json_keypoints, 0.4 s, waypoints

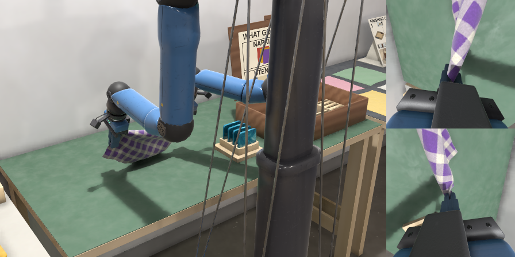R 494 -65 930, 33 0 -94, 94 0 33, 2. L 496 221 931, 33 0 -94, -94 0 -33, 6. Base. Camera -880 863 1678, 74 -53 -42, -59 -81 -1
{"right": {"points": [454.0, -65.1, 1042.8, 483.7, -65.4, 926.0, 504.5, -65.4, 933.3]}, "left": {"points": [455.8, 220.6, 1044.1, 483.5, 220.6, 926.6, 508.3, 220.5, 935.4]}, "base": [0.0, 0.0, 0.000]}

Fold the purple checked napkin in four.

{"right": {"points": [403.2, -65.9, 1002.9, 444.3, -66.4, 889.5, 465.0, -66.5, 899.4]}, "left": {"points": [404.0, 220.3, 1004.0, 444.6, 220.2, 890.4, 467.1, 220.2, 901.2]}, "base": [-0.1, -0.1, 0.000]}
